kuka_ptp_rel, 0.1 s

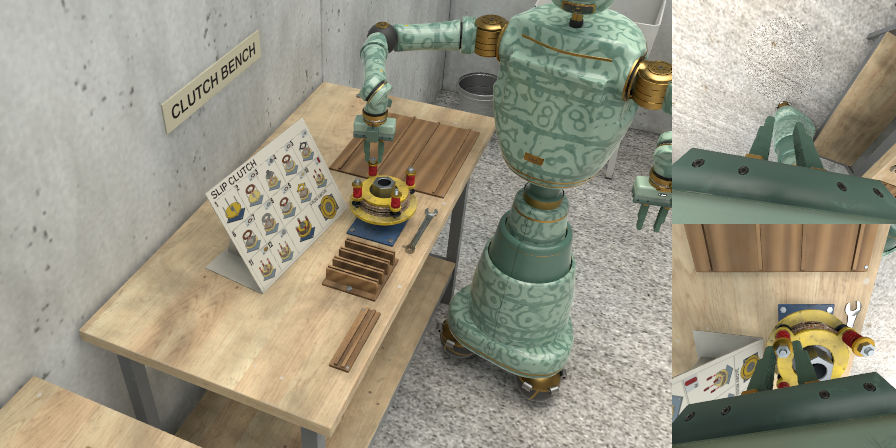R joints 91 58 -91 97 -125 105 -22, 477 -336 161, 0 0 -100, -46 89 0, 25. L joints 86 80 -76 118 132 -118 -77, 371 390 216, 0 0 -100, 42 -91 0, 27. Torso joints 406. Base. Camera 1834 630 1273, -60 -49 -63, -63 78 -1

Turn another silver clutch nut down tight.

R: PTP_REL {A1 1.04, A2 -0.14, A3 -1.39, A4 -0.10, A5 0.77, A6 -0.68, A7 -11.24}
L: PTP_REL {A1 -0.01, A2 -0.02, A3 0.00, A4 -0.05, A5 -0.01, A6 0.01, A7 -0.04}
